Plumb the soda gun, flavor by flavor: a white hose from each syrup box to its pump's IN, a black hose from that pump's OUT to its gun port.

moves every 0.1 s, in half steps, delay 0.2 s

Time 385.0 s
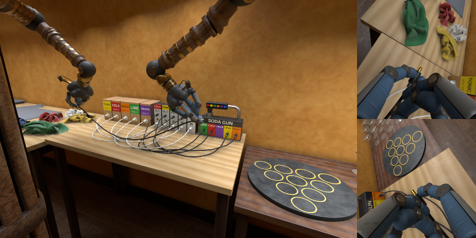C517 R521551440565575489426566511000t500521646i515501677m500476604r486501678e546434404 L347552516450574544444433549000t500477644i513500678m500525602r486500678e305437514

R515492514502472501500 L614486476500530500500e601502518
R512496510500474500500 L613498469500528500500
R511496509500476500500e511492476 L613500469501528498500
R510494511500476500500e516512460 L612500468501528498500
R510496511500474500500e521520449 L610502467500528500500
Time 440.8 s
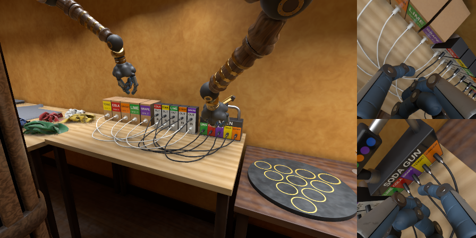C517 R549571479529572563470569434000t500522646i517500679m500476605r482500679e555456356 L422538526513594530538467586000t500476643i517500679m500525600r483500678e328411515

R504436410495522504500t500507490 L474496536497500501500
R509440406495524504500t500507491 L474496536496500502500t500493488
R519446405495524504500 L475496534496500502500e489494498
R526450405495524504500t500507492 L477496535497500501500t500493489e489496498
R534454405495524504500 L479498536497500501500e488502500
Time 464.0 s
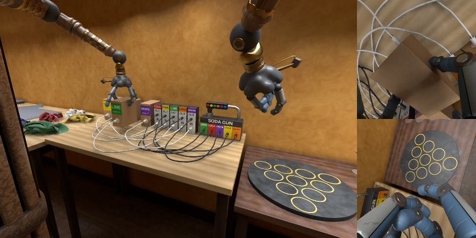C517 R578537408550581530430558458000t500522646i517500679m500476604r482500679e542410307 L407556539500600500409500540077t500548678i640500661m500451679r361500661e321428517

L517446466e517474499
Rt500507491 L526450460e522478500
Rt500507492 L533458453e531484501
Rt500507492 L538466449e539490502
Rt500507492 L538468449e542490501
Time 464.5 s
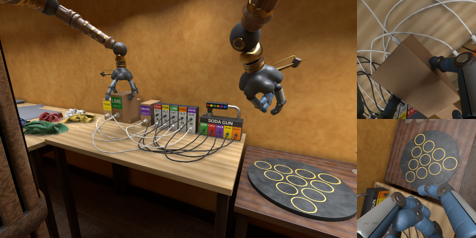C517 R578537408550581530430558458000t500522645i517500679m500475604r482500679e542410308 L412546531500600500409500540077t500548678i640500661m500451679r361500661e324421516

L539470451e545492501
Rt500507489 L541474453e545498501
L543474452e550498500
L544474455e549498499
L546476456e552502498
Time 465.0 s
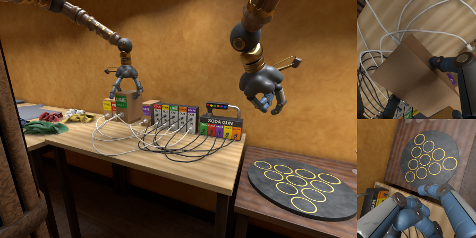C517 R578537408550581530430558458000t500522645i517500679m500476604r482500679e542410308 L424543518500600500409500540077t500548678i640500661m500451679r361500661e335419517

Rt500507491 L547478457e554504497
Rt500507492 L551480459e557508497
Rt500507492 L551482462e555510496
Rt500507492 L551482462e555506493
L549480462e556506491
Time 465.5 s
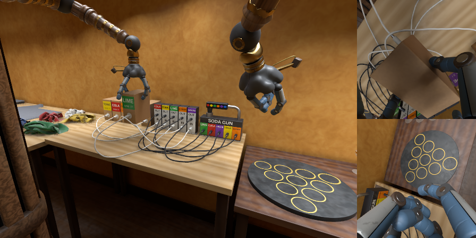C517 R578537408550581530430558458000t500522646i517500679m500475603r482500679e542410308 L438542507500600500409500541077t500548678i640500661m501451679r361500661e349420516

Rt500507489 L551478462e557504490
L551480462e557510490
L541482467e544508491
L519482482e522506495
Rt500507491 Le506502499
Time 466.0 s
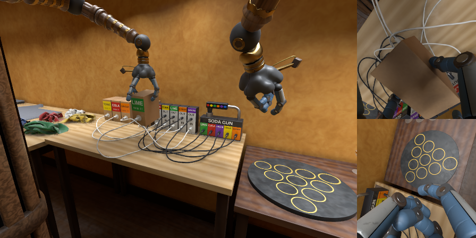C517 R578537408550581530430558458000t500522644i517500679m500476604r482500679e542410308 L453542498499600501409499541077t500548678i640500661m501451679r361500661e363422514

Rt500507492 L492480497e500500500
Rt500507492 Le503498499
Rt500507492 Le503500499
Le503500499
Rt500507489 L497482498497506498500e503502499
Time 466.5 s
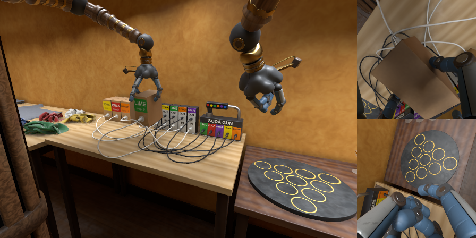C517 R578537408550581530430558458000t500522646i517500679m500476604r482500679e542410308 L454542497500600501409499541077t500548678i640500661m501451679r361500661e363422513

L497482501497522498500e500500500
L495482504498534499500e500502500
L495480504499536497500e499508502
Rt500507491 L495482504499536497500e499508502
Rt500507492 L495482504498538499500e506502499
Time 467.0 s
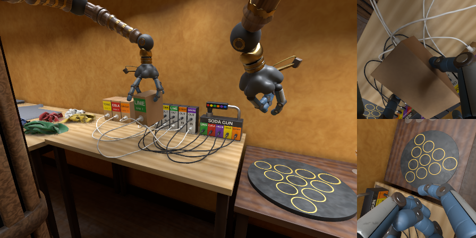C517 R578537408550581530430558459000t500522644i517500679m500476604r482500679e542410308 L455542497500600500418500557077t500548678i640500661m500451679r361500661e362423514

Rt500507492 L495482504500538500500e506504499
Rt500507492 L497480505501538498500e506502499
L497480505501538498500e506500499
Rt500507489 L497480505500536500500e506502499
L498480503500536500500e507508500
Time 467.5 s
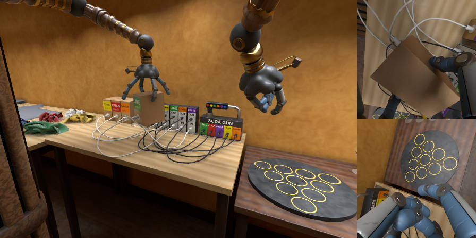C517 R578537408550581530430558459000t500522646i517500679m500476604r482500679e542410308 L455542499501600500444501583077t500548678i640500661m499451679r361500661e361424514

L501480503501538498500e508502498
L502480501501538498500e511500498
Rt500507491 L503482499500538500500e514504497
Rt500507492 L507478497501536498500e514502497
Rt500507492 L505480496501536498500e514504497
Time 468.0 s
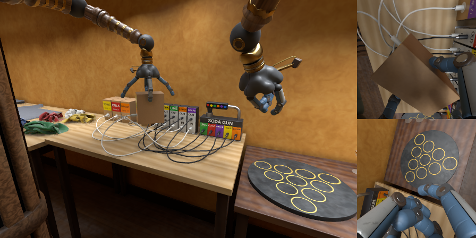C517 R578537408550581530430558458000t500522644i517500679m500475604r482500679e542410308 L455542500500600500477500597077t500548678i640500661m500451679r361500661e362425514

Rt500507492 L506480499501538498500e514502497
L504480501501538498500e514502497
Rt500507489 L504478498501536498500e514502497
L504478498500536500500e514504497
L506480499501538498500e514504497
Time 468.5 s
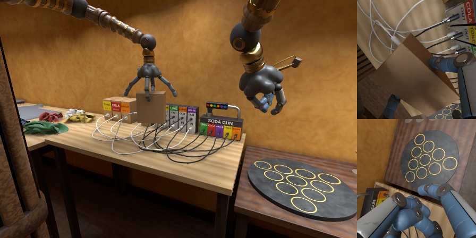C517 R578537408550581530430558459000t500522646i517500679m500476604r482500679e542410308 L458541501500600500513500599077t500548678i640500661m500451679r361500661e363427514

L506480499501538498500e514502497
Rt500507491 L504480498501530498500e514502497
Rt500507492 L499480497501514498500e511500498
Rt500507492 Le509498497
Rt500507492 Le509496497
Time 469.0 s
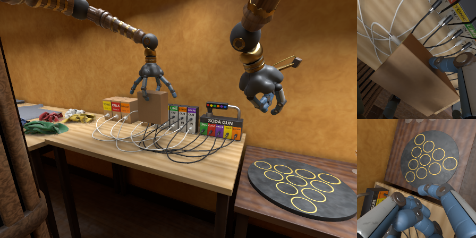C517 R578537408550581530430558458000t500522645i517500679m500475603r482500679e542410308 L460541501500600500543500590077t500548678i640500661m500451679r361500661e365428514

Le509496497
Rt500507489 Le509496497
Le509494497
L497482498500502500500e509494497
L497480498e508502498
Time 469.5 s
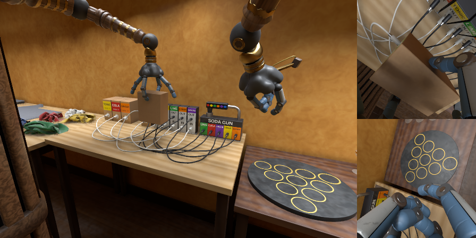C517 R578537408550581530430558458000t500522645i517500679m500476604r482500679e542410308 L460541501500600500543500590077t500548678i640500661m500451679r361500661e365427513

Rt500507491 Le506498499
Rt500507492 Le507498497
Rt500507492 Le507498497
Rt500507492 Le507498497 B500499500
Le507498497 B500493500
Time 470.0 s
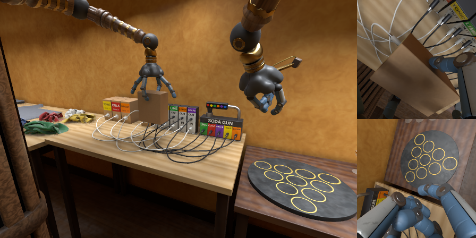C517 R578537408550581530430558459000t500522646i517500679m500475603r482500679e542410308 L460541501500600500544500590077t500548678i640500661m500451679r361500661e365427513

Rt500507489 Le507498497 B500483501
Le507498497 B500472501
Le506498499 B500463500
Le506498499 B500457499
Rt500507491 L504482493e506498499 B500453500
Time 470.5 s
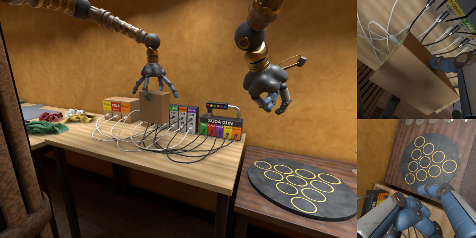C517 R585536405550581530431559458000t500522644i517500679m500476604r482500679e552410303 L467541498500600500544500590077t500548678i640500661m501451679r361500661e375427509

Rt500507492 Le504498498 B500452500
Rt500507492 Le503498499 B500453500
Rt500507492 Le503498499 B500456500
Le506498499 B500461501
Rt500507489 Le508498498 B500468501
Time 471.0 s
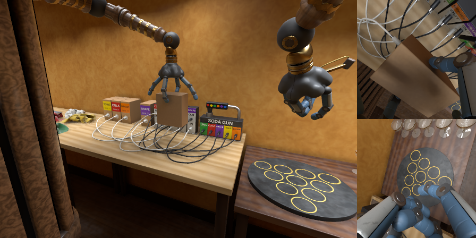C517 R610537394550581530430558459000t500522646i517500679m500476604r482500679e576410293 L492541486500600500544500590077t500548678i640500661m500451679r361500661e398427499

Le508500498 B500476500
L494482498499500497500e511500498 B500486499
Le508500498
Rt500507491 Le511500498
Rt500507492 Le512500496
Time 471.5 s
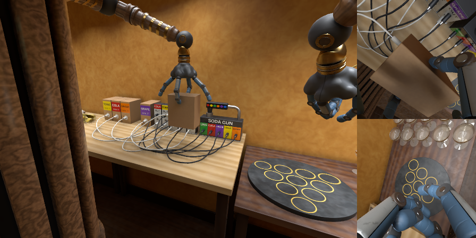C517 R622537389550581530430558458000t500522644i517500679m500475604r482500679e586410289 L504541481500600500544500590077t500548678i640500661m499451679r361500661e408427494

Rt500507492 Le515498495
Rt500507492 Le515498495
Le512498496
Rt500507489 Le508498498
L497480498e506498499
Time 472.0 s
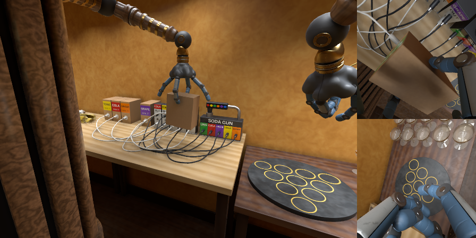C517 R621537389550581530430558458000t500522646i517500679m500476604r482500679e586410289 L503541482500600500544500590077t500548678i640500661m501451679r361500661e408427494

Le506498499
Le507498497
Rt500507491 L495482497
Rt500507492
Rt500507492 L501482496
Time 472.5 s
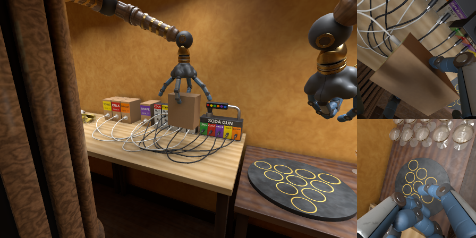C517 R621537389550581530430558458000t500522644i517500679m500475603r482500679e586410289 L503541481500600500544500590077t500548678i640500661m501451679r361500661e408427494

Rt500507492 L517482485500498500500
L536484474500496500500
Rt500507489 L547484464500496500500e554506483
Re505502510 L550486464501496498500e559512479
Re505504510 L550484464501496498500e558512478
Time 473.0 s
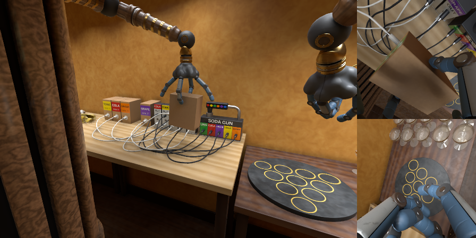C517 R622537389550581530430558458000t500522646i517500679m500476604r482500679e586410289 L509541478500600500542500591077t500548678i640500661m501451679r361500661e415429492

Re504506508 L546486466501494498500e556512477
Rt500507491 L545484465501494498500e554500476
Rt500507492 L544486462501494498500e552502475
Rt500507492 L542486461501488498500e547506476
Rt500507492 L539488463499480497500e544504476
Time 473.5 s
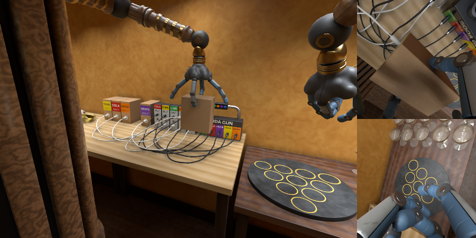C517 R622537389550581530430558458000t500522645i517500679m500475603r482500679e586410288 L523542468499600500537500593077t500548678i640500661m501451679r361500661e429432486

L534490463499476497500
Rt500507489 L534490463501476498500
L532490461501476498500
L532490461501476498500
L532490461501476498500e543506471
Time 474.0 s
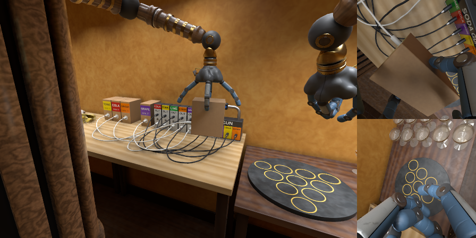C517 R622537389550581530430558458000t500522645i517500679m500476604r482500679e586410288 L534544459500600500518500598077t500548678i640500661m501451679r361500661e440435480

Rt500507491m500499508 L531490460499476497500e543502471
Rt500507492 L519488474499484497500e528502480
Rt500507492 L505484489e513500492
Rt500507492 Le505498496
hold
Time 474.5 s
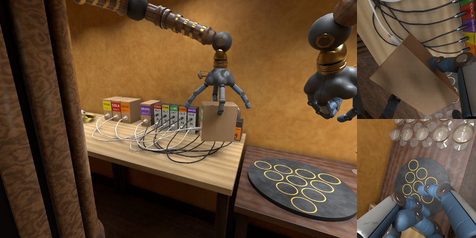C517 R622537389550581530430558458000t500522646i517500679m500475603r482500679e586410288 L543546450500600500499500600077t500548678i640500661m501451679r361500661e447437475

Rt500507489
L497482498500500500500
R498498496
L498482496500498500500
Rt500507491 L502488489501486498500
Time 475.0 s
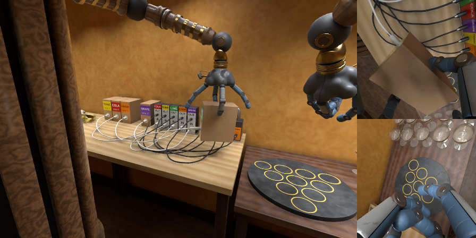C517 R622537389550581530430558458000t500522644i517500679m500476604r482500679e586410288 L542546451500600500500500600077t500548678i640500661m501451679r361500661e447437475

Rt500507492 L509494482501472498500
Rt500507492 L513498477500466500500
Rt500507492e504502508 L513498477500464500500e528516475
L511498479501464498500e522506481
Rt500507489 L509500482499466497500e521504483
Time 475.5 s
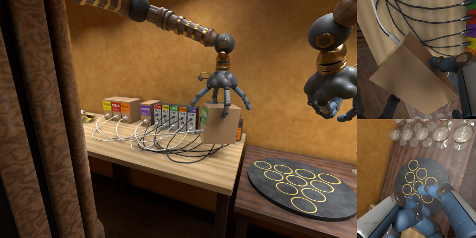C517 R622537389550581530430558458000t500522646i517500679m500476604r482500679e586410288 L545549447500600500479500598077t500548678i640500661m502451679r361500661e451440471

L508500484499468497500e521508483
L505502484500470500500e516508482
L504504486500476500500e519512482
Rt500507491 L503504488501480498500e514510485
Rt500507492 L502506487499482497500e512514489
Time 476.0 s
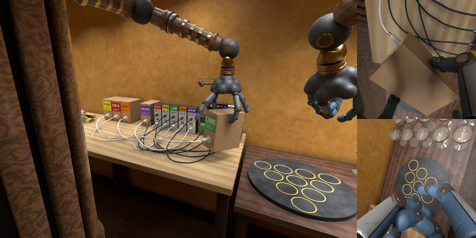C517 R622537389550581530430558458000t500522644i517500679m500476603r482500679e586410289 L548555443500600500450500587077t500548678i640500661m502451679r361500661e455442467

Rt500507492 L499506490499484497500e512512489
Rt500507492 L498506492500484500500e510514488
L500504493501484498500
Rt500507489 L498506492501482498500
L500504493501484498500
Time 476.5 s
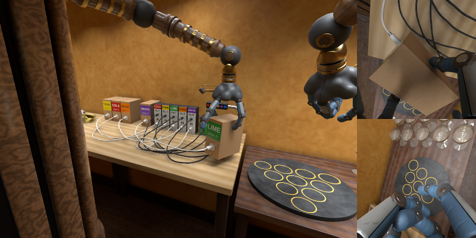C517 R622537389550581530430558458000t500522646i517500679m500476604r482500679e586410289 L550562440500600500437500578077t500548678i640500661m502451679r361500661e457447465

L498496496500490500500
L498486496
Rt500507491
Rt500507492
Rt500507492
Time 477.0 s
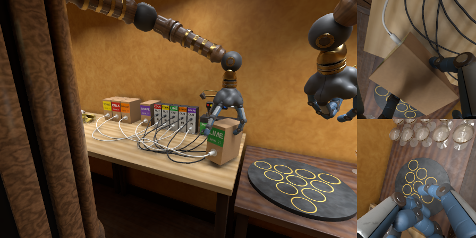C517 R622537389550581530430558458000t500522644i517500679m500475603r482500679e586410289 L550566440500600501430500572077t500548678i640500661m503451679r361500661e458449464

Rt500507492
hold
Rt500507489 L498480496
hold
hold
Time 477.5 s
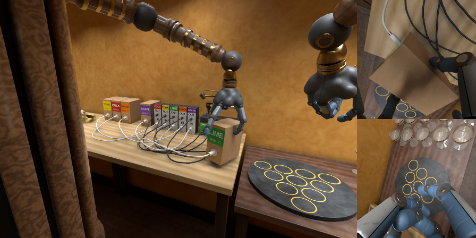C517 R622537389550581530430558458000t500522646i517500679m500476604r482500679e586410289 L550566439500600501430500572077t500548678i640500661m502451679r361500661e458449464

hold
Rt500507491 L496490499499498497500e505498496
Rt500507492 L493496500499496497500e505502496
Rt500507492 L488496504500494500500e501504498
Rt500507492 L484492506500494500500e498504503
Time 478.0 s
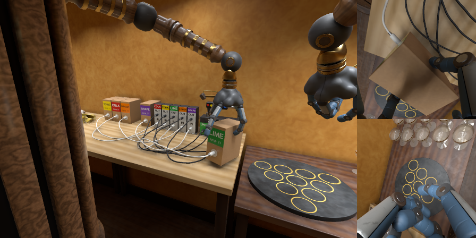C517 R622537389550581530430558458000t500522645i517500679m500475603r482500679e586410289 L550567439501600500430500571077t500548678i640500661m503451679r361500661e458449464

L483490508e493500507
Rt500507489 L487490506e498502503
L491490503e500504500
L496492499e503502495
Le507500493
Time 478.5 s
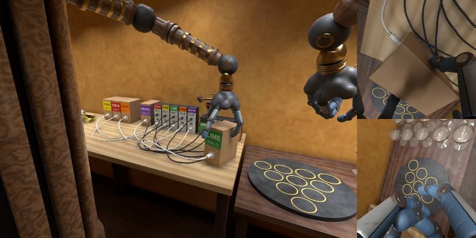C517 R622537389550581530430558458000t500522645i517500679m500476604r482500679e586410289 L547569441500600500428500570077t500548678i640500661m503451679r361500661e456451465

Rt500507491
Rt500507492 L498486499500498500500
Rt500507492
Rt500507492 L497500498t500471488m497542480
Lt500490497m499515496r499500500
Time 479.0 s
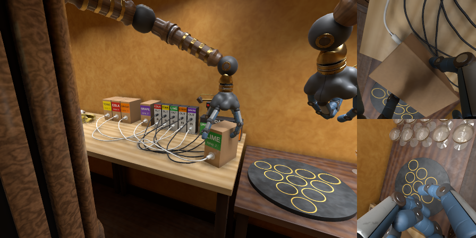C517 R622537389550581530430558458000t500522646i517500679m500475603r482500679e586410289 L547570441500600500428500569077t500548678i640500661m503451679r361500661e457451465

Rt500507489 L497498498t500501500m500499501r500500499
Lm500498500r501500500
Lt500500499m499497500r501500500
Lt500499499m499496500
Rt500507491 Lt500502499i502500499m499493500r496500498
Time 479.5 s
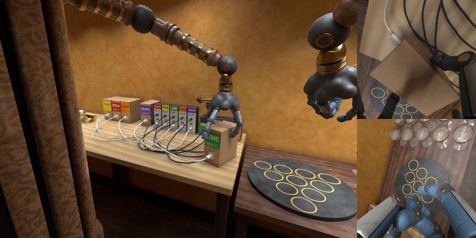C517 R622537389550581530430558458000t500522644i517500679m500476603r482500679e586410289 L548570442501600500427500569084t500554679i640500661m504450679r364500662e456451465

Rt500507492 Lt500508500i504500498m498489500r495500498
Rt500507492 Lt500515499i504500498m498486499r493500497
Rt500507492 Lt500514500i503500498r498500500
Lt500506500i502500499m499494500r498500499
Rt500507489 Lt500499500r498500499
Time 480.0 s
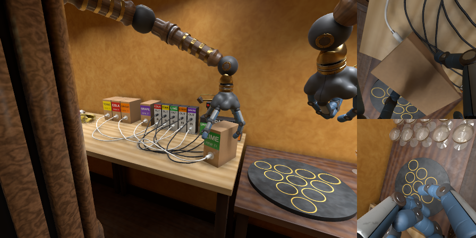C517 R622537389550581530430558458000t500522646i517500679m500476604r482500679e586410289 L548570441501600500428500569112t500568678i644500658m501436679r356500659e457452465

Lt500497500m499499500
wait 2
Rt500507491
Rt500507492
Rt500507492
Rt500507492 L496500499
hold
Rt500507489
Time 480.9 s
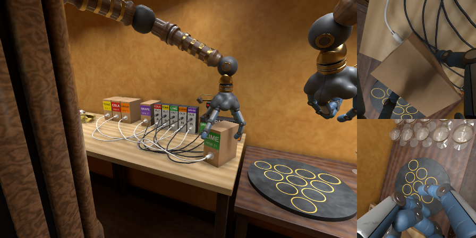C517 R622537389550581530430558458000t500522646i517500679m500476604r482500679e586410289 L547570441500600500428500569114t500567678i646500658m500433679r354500658e457452465

L498496499
hold
L497488498
Rt500507491 L497470498
Rt500507492 L497456498
Rt500507492 L497454498e503476502
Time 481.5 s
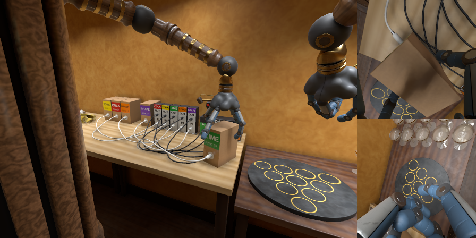C517 R622537389550581530430558458000t500522645i517500679m500475603r482500679e586410289 L547569441500600500428500569114t500567678i646500658m500433679r354500658e456450466

Rt500507492 L498454496e502470501
L498450496e502470501
Rt500507489 L496442495e501470503
L494438494e501468503
L494448494
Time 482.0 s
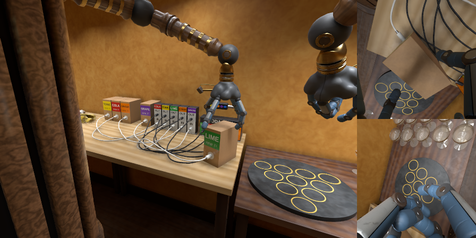C517 R622537389550581530430558458000t500522646i517500679m500476604r482500679e586410289 L547556441501600500428500569114t500567678i646500658m500433679r354500658e455441468

L496474495
Rt500507491
Rt500507492
Rt500507492
Rt500507492
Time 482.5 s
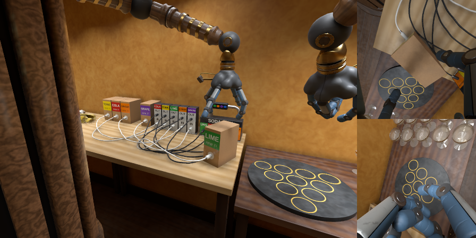C517 R622537389550581530430558458000t500522645i517500679m500475603r482500679e586410289 L547548440500600500427500569114t500567678i646500658m500433679r354500658e454437469

L492492497
Rt500507489 L479466491500504500500
L464440486500506500500
L447432487502508501500e471446522
L432440491502510501500e465444525
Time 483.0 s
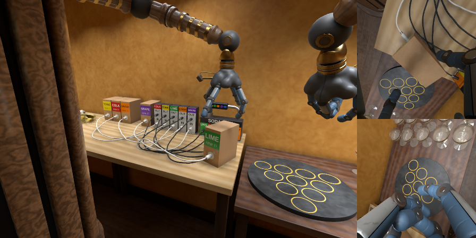C517 R622537389550581530430558458000t500522645i517500679m500476604r482500679e586410289 L545544439500600500429500570114t500567679i646500658m500433679r354500658e451432472

Rt500507491 L416456500504512505500e458456528
Rt500507492 L404474509506516506500e451464530
Rt500507492 L397482514506516506500e446468531
Rt500507492 L394488516507516507500e445468529
L393490518507516507500e450466522
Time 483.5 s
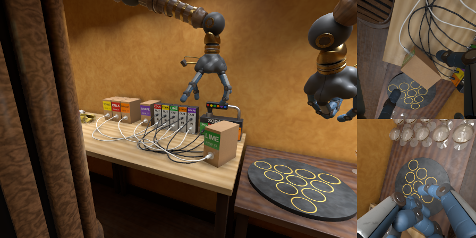C517 R622537389550581530430558458000t500522646i517500679m500475603r482500679e586410289 L524532439499600504438496578114t500567679i646500658m500433679r354500658e437418480

Rt500507489 L394488516507516507500e445464522
L394488516507516507500e444466520
L394488516507516507500e447468515
L395488517507516507500e445466514
Rt500507491 L395490515507516507500e435490522
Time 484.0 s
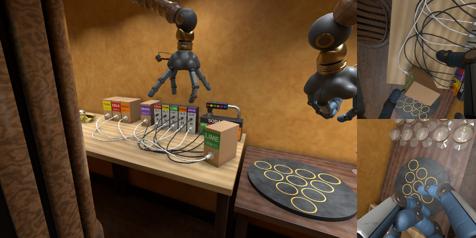C517 R622537389550581530430558458000t500522644i517500679m500476603r482500679e586410289 L495529444496599512451487586114t500567679i646500658m500433679r354500658e420407486

Rt500507492 L395490515507516507500e428508527
Rt500507492 L402492515506516506500e433498518
Rt500507492 L439494510504510505500
L477496502
Rt500507489
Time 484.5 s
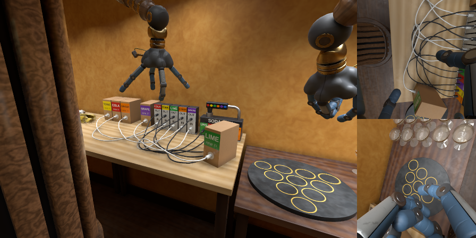C517 R621537389550581530430558458000t500522646i517500679m500476603r482500679e586410289 L469526448494598519465480592114t500567679i646500658m500433679r354500658e403404491

hold
hold
hold
Rt500507491 L494500501
Rt500507492
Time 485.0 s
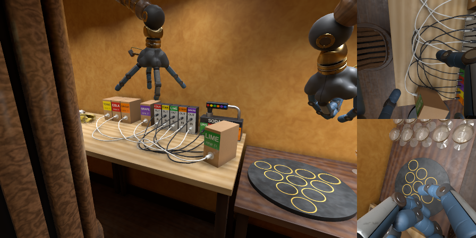C517 R622537389550581530430558458000t500522644i517500679m500476603r482500679e586410289 L469526448492598519466479592114t500567679i646500658m500433679r354500658e403404491

Rt500507492
Rt500507492 L498500499
hold
Rt500507489
hold
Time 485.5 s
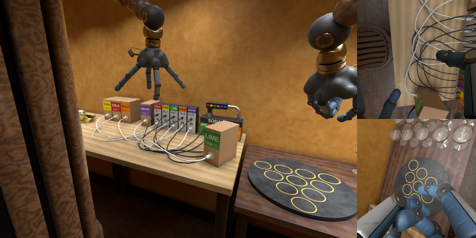C517 R622537389550581530430558458000t500522646i517500679m500476604r482500679e586410289 L468526449492598519465479591114t500567679i646500658m500433679r354500658e403404491

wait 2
Rt500507491
Rt500507492
Rt500507492
Rt500507492
hold
Rt500507489
hold
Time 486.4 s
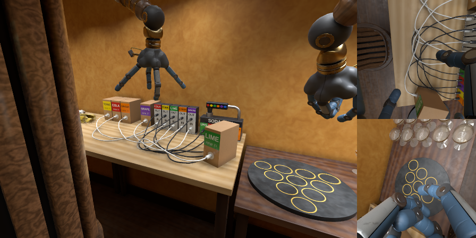C517 R622537389550581530430558458000t500522646i517500679m500476604r482500679e586410289 L468526449492598519465479591114t500567679i646500658m500433679r354500658e403404491

hold
Rm500499508
Rt500507491
